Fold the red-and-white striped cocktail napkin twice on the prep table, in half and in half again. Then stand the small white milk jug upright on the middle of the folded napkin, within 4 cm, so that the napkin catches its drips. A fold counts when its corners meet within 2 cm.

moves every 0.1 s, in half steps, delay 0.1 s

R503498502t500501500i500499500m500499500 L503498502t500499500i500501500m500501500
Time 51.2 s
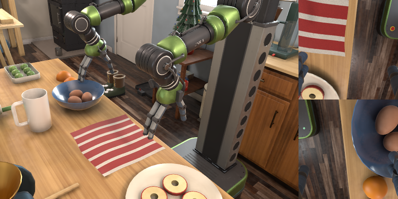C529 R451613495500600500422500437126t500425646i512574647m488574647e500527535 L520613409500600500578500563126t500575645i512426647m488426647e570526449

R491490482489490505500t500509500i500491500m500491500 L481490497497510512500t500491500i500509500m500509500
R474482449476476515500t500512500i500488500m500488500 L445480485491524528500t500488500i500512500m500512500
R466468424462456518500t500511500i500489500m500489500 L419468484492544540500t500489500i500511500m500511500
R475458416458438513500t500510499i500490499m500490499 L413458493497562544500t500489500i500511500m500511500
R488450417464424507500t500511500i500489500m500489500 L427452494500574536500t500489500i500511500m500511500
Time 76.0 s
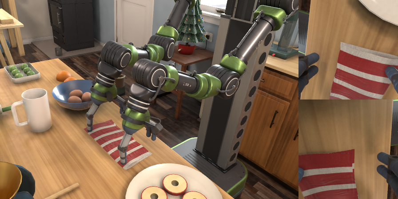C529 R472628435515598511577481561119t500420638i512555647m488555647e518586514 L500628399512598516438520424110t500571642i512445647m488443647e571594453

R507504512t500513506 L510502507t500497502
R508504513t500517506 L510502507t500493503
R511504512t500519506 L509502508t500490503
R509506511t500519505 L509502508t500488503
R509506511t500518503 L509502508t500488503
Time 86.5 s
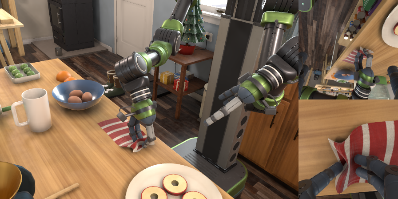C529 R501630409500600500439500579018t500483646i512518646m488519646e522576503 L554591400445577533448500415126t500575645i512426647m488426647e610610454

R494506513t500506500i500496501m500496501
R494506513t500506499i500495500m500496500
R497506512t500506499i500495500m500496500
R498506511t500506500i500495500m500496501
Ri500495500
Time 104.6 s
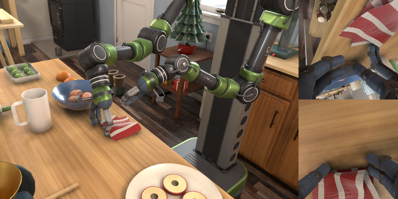C529 R466629425496600495444502583060t500461645i512538647m488539646e508578513 L484618451428569500464463414013t500515645i512486646m488485647e608617487

hold
Rm500498501
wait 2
L495502497
Rm500498502 L481506489
L469512482
R501504503m500497502 L462516477
Rm500497501 L462518477
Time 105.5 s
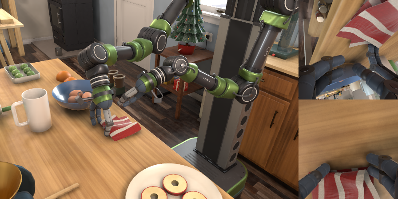C529 R466629425496600495444502583060t500461645i512538647m488539647e508578513 L481619449428569500464463414013t500515645i512486646m488485647e606617486

L462518477
L467522481
L477528484
R503504502 L485532490
L493534496
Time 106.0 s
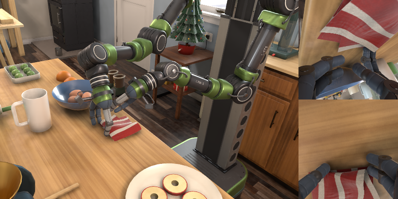C529 R466629425496600496444502583060t500461645i512538647m488538647e508578513 L474623445428569500464463414013t500515645i512486646m488485647e600616484

Rm500497500 L498526499
L502520501
L502510501
Rm500498500 L502510501
R501504503 Li500497501
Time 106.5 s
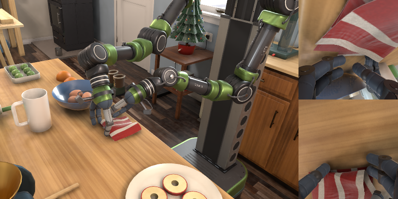C529 R466629425496600495444502583060t500461645i512538647m488537647e508578513 L473628444427569500464463414012t500515645i512488645m488485647e600616484

Li500496502
Rm500499500
Li500495503
Li500494503
R502504501 Li500493503
Rm500501500 Li500493503
L503508502i500492503
L507506504
L510504507i500491503
L512504508
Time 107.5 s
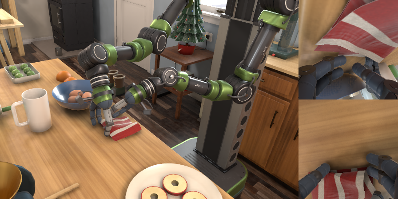C529 R466629425496600495444502583060t500461645i512538647m488537646e508578513 L473628444427569500464463414011t500515645i512488646m488485647e600616484

L513504509i500490503
L513504509i500490503
Rm500501501 L512504508i500489503
L512504508
L512504508i500489503
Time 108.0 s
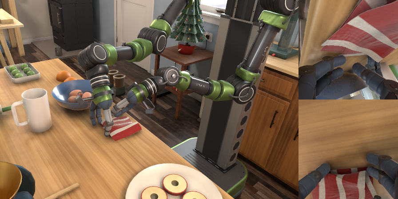C529 R466629425496600495444502583060t500461645i512538647m488538646e508579513 L475627445427569500464463414012t500515645i512487646m488485647e602616485

L512504508
Rm500501501 L509504508
Li500490503
hold
Rm500501501
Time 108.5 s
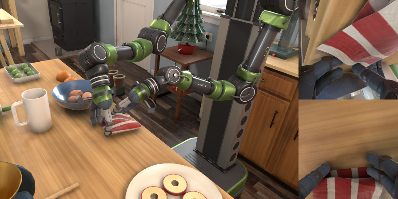C529 R466629425496600495444502583060t500461645i512538647m488538646e508579513 L477627446427569500465463414013t500515645i512485647m488485647e604617486

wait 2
Rm500501501 L503504502
L509504501
L512504501
L514504500
Rm500502501 L514506500i500492502
L514504500i500493502
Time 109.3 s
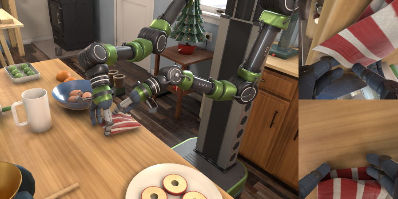C529 R466629425496600495444502583060t500461645i512538647m488537647e508578513 L478627446427569500464463414014t500515645i512484647m488485647e605617486

L514504500
L514504500
L514504500i500494501
L514504500i500495501
L512504501
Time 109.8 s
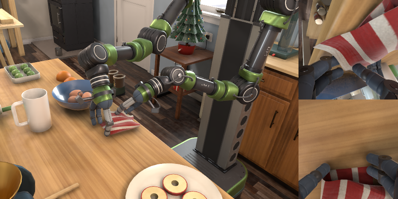C529 R466629425496600495444502583060t500461645i512538647m488538647e508578513 L481627446427569500464463414014t500515645i512483647m488485647e607617486

Rm500502501 Li500496501
hold
Li500497501
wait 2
Rm500503500 L503504499502500497500i500497501
R501504503 L499504497507502490500i500498501
L498504496513504484500
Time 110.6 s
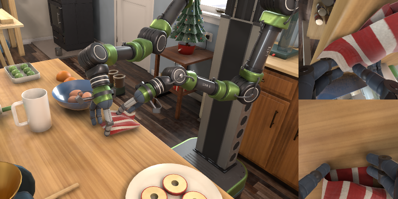C529 R466629425496600495444502583060t500461645i512538647m488538647e508578513 L482627446428569500464463414014t500515645i512484647m488485647e608617487

L496502495517506482500i500498501
L496502495518508481500
L496504495519508482500i500498501
R501504503 L495504497519508482500
L495504497519508482500i500499501
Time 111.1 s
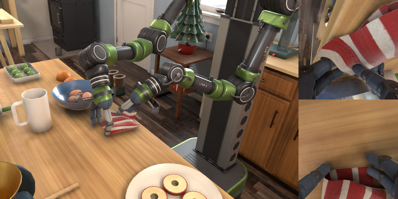C529 R467629425497600495444502583060t500461645i512538647m488538646e508578513 L481627445436576510458476412013t500515645i512484647m488485647e601616484

L496504495519508482500
Rm500502501 L496504495521508483500
L498504496517506485500
L498504499511504491500i500499500
hold
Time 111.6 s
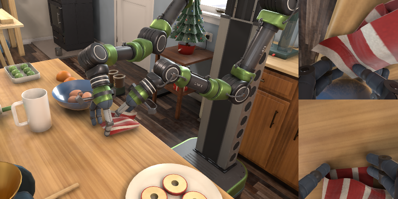C529 R467629425496600495444502583060t500461645i512538647m488538646e508578513 L480628445445580524452494413013t500515645i512485647m488485647e594614479

hold
hold
hold
Lt500510500
Lt500521502
Lt500525502
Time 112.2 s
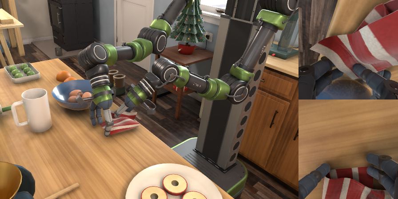C529 R467629425496600495444502583060t500461645i512538647m488538647e508578513 L480628445447581527451497413015t500517645i512485647m488485647e592613478

Lt500525501
Lt500521498
Lt500513498
hold
hold
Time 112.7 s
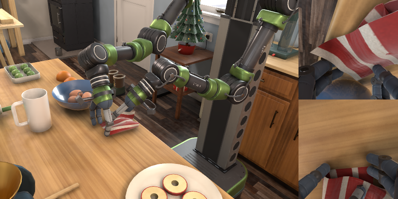C529 R467629425496600495444502583060t500461645i512538647m488538647e508578513 L480628445447581527451497413049t500551646i512485647m488485647e592613478

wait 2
R499492502t500496500i500504500m500506501 L503500502492496504500t500494500i500501500
R497478501m500507501 L505500503485494512500t500488500i500501500
R496464502i500504500m500507500 L507500507477490516500t500488500i500501500
R496456502m500502499 L509500508475488519500t500488500
R498460506501508498500m500499499 L509498508475486519500t500488500i500499500
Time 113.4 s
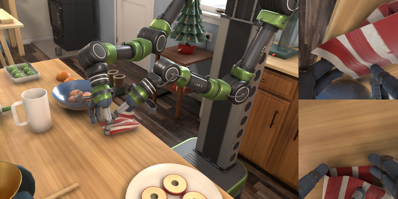C529 R466627424497600495444502583068t500458645i512541647m488544647e507578513 L480628445443580520454490412041t500543645i512485646m488485647e595614480

R499466509502516497500m500498500 L509498508475486519500t500488500i500499500
R501476517505526496500m500498500 L508498510475486519500t500488500
R502484523505532496500 L508500510474486521500t500488500
R502488526505536496500 L508498510476486522500t500488500
R503492528505536496500 L509498511477488520500t500496499i500503500m500505499
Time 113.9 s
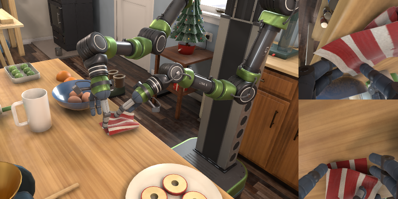C529 R466621426498600497453502588068t500457645i512542647m488543647e508579514 L481628445432573501465469412023t500526645i512486646m488485647e604617486

R504494529505536496500 L506498509483492515500t500487494i500513496m500515495
R505498532507536497500 Lt500478489i500521492m500522491
R504500534506536499500 Lt500499501i500495501m500495501
R505502535507536500500 Lt500508505
R506504538506536502500 Lt500503503i500498502m500499502
